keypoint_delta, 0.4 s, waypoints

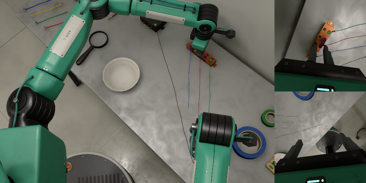R 104 835 165, 0 100 0, 8 0 -100, 110. L 148 1018 590, 0 100 -1, -44 0 -90, 19. Camera 1062, -9 92 38, 99 10 0

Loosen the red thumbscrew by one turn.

R500500500500501500500501500 L500510500491500505508499495
